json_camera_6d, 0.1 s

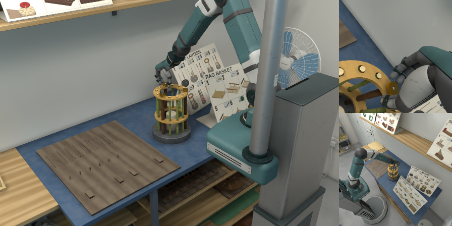R -23 -139 1638, 9 81 59, -71 -36 60, 35, tips 16 22 124, 21 71 126, 4 72 125. Base. Camera 1764, -2 -88 -48
{"arm": {"position": [-0.023, -0.139, 1.638], "rotation": [-0.694, 0.471, -0.544, -0.714, -0.360, 0.600], "gripper": 0.035, "thumb": [0.016, 0.022, 0.124], "index": [0.021, 0.071, 0.126], "middle": [0.004, 0.072, 0.125]}, "base": [0.000, 0.000, 0.000]}

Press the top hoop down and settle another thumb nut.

{"arm": {"position": [-0.022, -0.140, 1.640], "rotation": [-0.683, 0.486, -0.545, -0.724, -0.353, 0.593], "gripper": 0.035, "thumb": [0.016, 0.022, 0.124], "index": [0.021, 0.071, 0.125], "middle": [0.004, 0.072, 0.125]}, "base": [0.000, 0.000, 0.000]}
